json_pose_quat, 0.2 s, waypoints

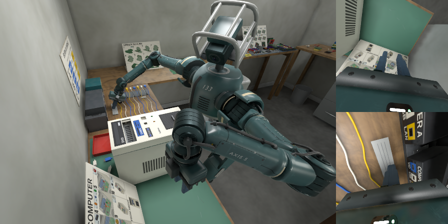R 527 -491 24, 42 -1 -91, 91 -1 42, 0. L 400 390 325, 0 0 -100, -14 99 0, 27. Base. Camera 534 601 759, -30 -74 -60, -93 37 2
{"right": {"position": [0.527, -0.491, 0.024], "rotation": [0.155, 0.696, 0.686, 0.148], "gripper": 0.000}, "left": {"position": [0.400, 0.390, 0.325], "rotation": [0.001, 0.070, -0.998, 0.001], "gripper": 0.027}, "base": [0.000, 0.000, 0.000]}

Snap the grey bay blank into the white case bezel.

{"right": {"position": [0.516, -0.489, 0.028], "rotation": [0.150, 0.697, 0.687, 0.143]}, "left": {"position": [0.400, 0.390, 0.326]}}
